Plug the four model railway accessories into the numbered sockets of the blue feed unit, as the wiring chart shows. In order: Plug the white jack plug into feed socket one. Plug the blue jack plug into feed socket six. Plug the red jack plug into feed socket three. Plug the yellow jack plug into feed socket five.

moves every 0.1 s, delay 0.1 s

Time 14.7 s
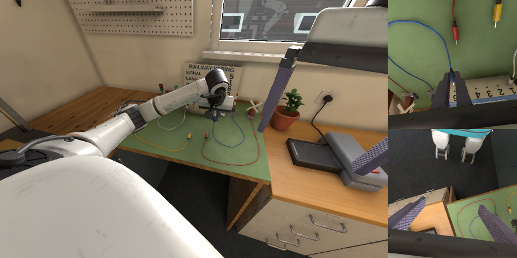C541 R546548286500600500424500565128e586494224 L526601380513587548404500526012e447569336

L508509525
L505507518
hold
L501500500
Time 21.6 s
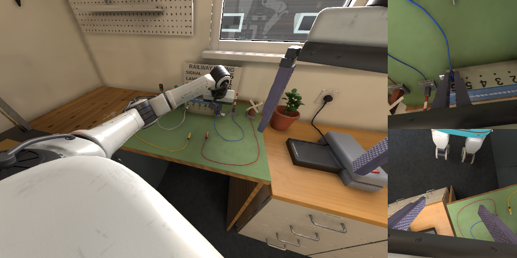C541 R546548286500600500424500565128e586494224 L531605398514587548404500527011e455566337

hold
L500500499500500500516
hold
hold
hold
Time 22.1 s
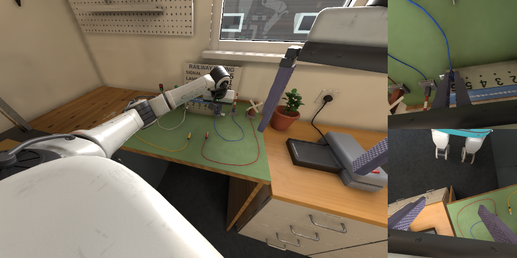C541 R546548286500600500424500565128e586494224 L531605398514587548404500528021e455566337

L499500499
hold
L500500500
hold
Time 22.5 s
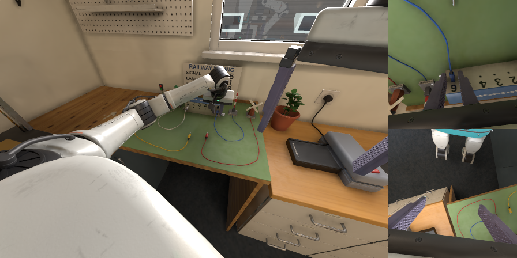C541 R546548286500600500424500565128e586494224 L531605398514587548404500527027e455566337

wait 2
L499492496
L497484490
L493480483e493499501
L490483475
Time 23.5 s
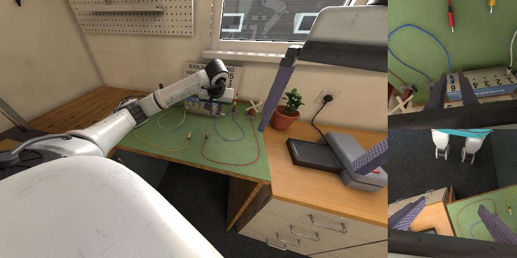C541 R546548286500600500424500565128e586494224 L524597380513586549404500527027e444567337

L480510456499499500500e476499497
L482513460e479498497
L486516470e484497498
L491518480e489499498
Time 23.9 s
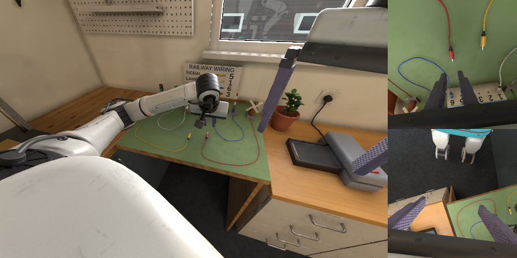C541 R546548286500600500424500565128e586494224 L517601364514586549404500526027e436567336

L496515490
L499510496
hold
hold
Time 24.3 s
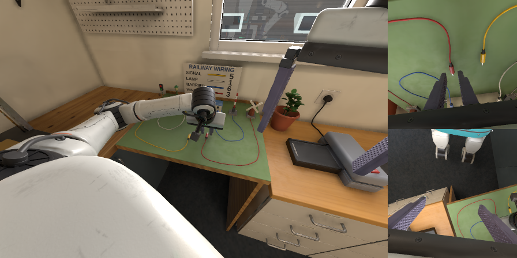C541 R546548286500600500424500565128e586494224 L514606359513586549403500526027e433567335

hold
L500506502
L501512504
L500514504
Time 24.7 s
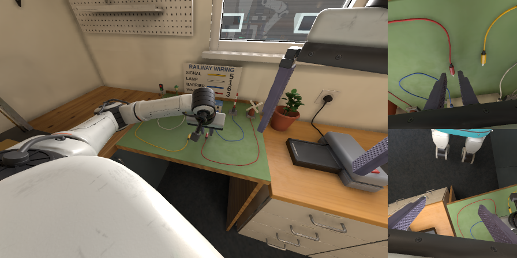C541 R546548286500600500424500565128e586494224 L514608359513587548403500526027e433568335

L501512502
L500508500
L500505500
L500503500
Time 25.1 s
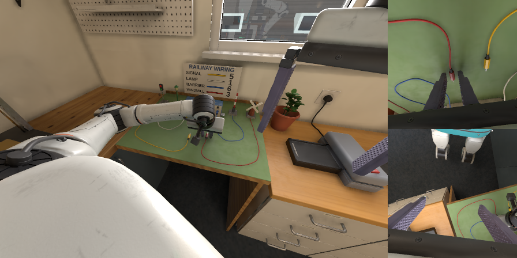C541 R546548286500600500424500565128e586494224 L514613360513587548403500526027e432569334

L500501500
hold
L500500500500500500473
hold
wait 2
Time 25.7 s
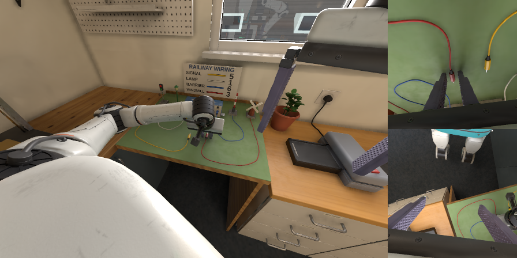C541 R546548286500600500424500565128e586494224 L514613360513586549403500526027e432569334

hold
hold
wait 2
L500491501
L499482502
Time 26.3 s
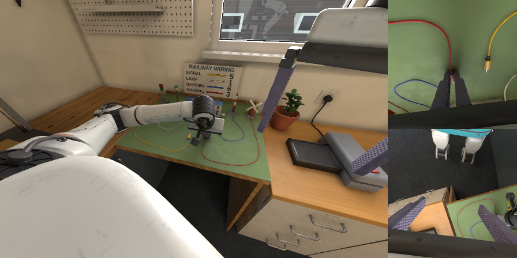C541 R546548286500600500424500565128e586494224 L514613360513586548403500526011e432569334

L496476508
L493475514
L490480523
L487488530
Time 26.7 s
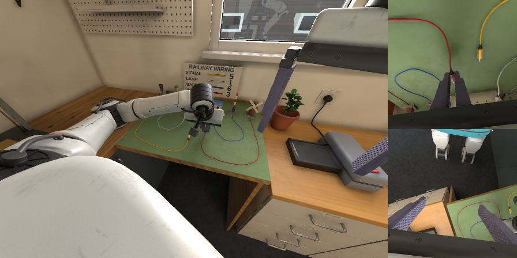C541 R546548286500600500424500565128e586494224 L513604364513586548403500526011e431565335

L484494538
L482498542500501500500
L483501544
L487503542
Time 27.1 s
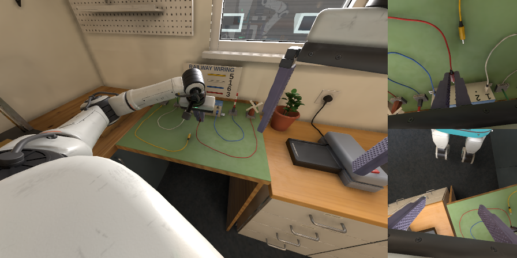C541 R546548286500600500424500565128e586494224 L506601379513587548404500527011e426561335

L494507536
L500509528
L504508521
L505505516
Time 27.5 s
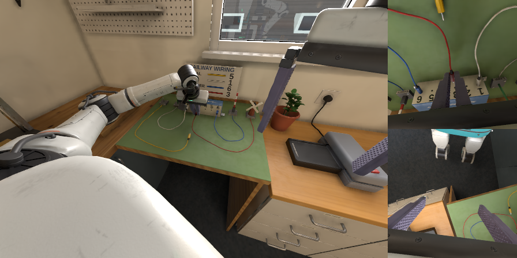C541 R546548286500600500424500565128e586494224 L503604396513587548404500527011e427561335

L504502511
L502501506
L501500503
L500500501
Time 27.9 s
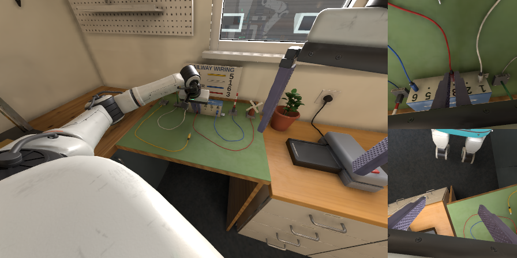C541 R546548286500600500424500565128e586494224 L504605400513587548404500527011e429561336

hold
hold
L500500501
L501500502
L502500504
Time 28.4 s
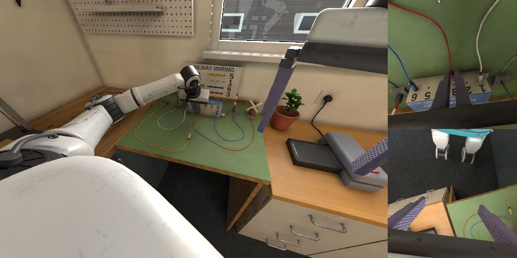C541 R546548286500600500424500565128e586494224 L504605400513587548404500527011e429561336

L501500505
L501500505
L502500505
L502500505
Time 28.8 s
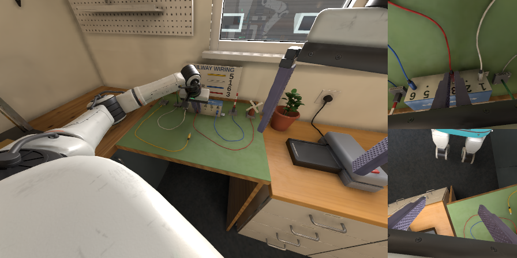C541 R546548286500600500424500565128e586494224 L505605402513587548404500527011e431561336

L501500506
L502500507
L502500508
L502500508
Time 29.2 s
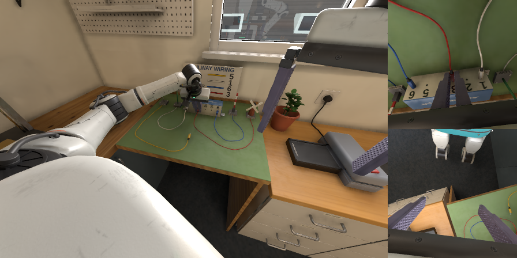C541 R546548286500600500424500565128e586494224 L506605404513587547404500527011e432561337

L502500509
L503500511502500499500
L503500512
hold
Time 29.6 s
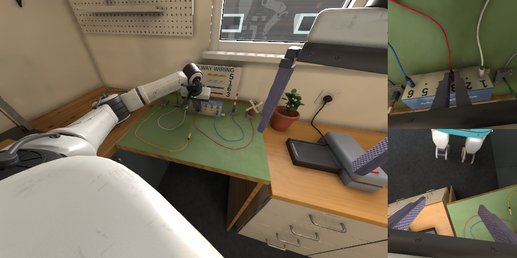C541 R546548286500600500424500565128e586494224 L506605406513587547404500527011e434561337

L501500506
L501500504
L500500502
L500500500
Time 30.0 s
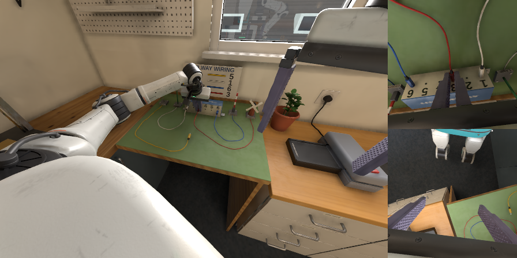C541 R546548286500600500424500565128e586494224 L506605406513587547404500527011e434561337

L500500499
hold
hold
L500500499500500500516
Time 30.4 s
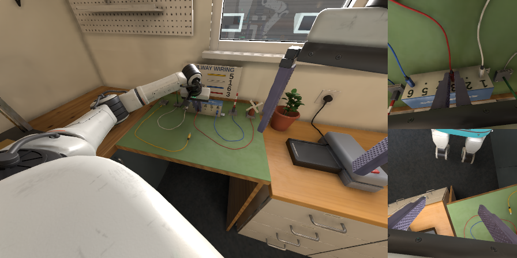C541 R546548286500600500424500565128e586494224 L506605405514586548404500527011e433561337

hold
hold
hold
hold
hold
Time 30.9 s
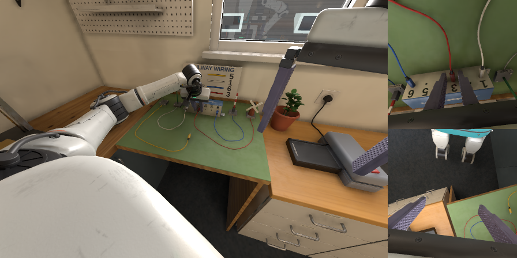C541 R546548286500600500424500565128e586494224 L506605405514586548404500527027e432561337

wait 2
L498491495
L497483489
L494480479
L492483469
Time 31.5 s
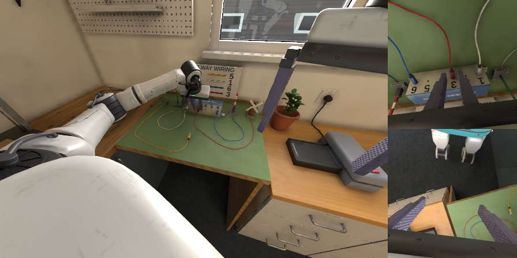C541 R546548286500600500424500565128e586494224 L505600402514586549404500527027e431560337

L489491459499499500500
L487500452499498500500
L486505449499496500500
L485508448499495501500
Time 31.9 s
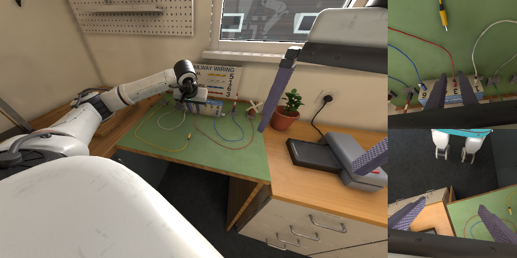C541 R546548286500600500424500565128e586494224 L500597383513586549403500525027e422558334

L485510449499496501500
L487512452499497500500
L490515463499498500500
L493517475
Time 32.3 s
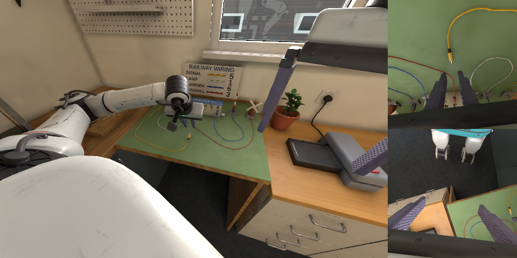C541 R546548286500600500424500565128e586494224 L494601363510586550402500520027e414558331

L496515487
L499511495
hold
hold
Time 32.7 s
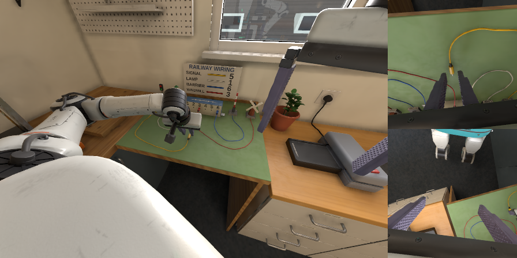C541 R546548286500600500424500565128e586494224 L493607358510586549402500519027e412558329

hold
L501506502
L501512504500501500500
L501514504
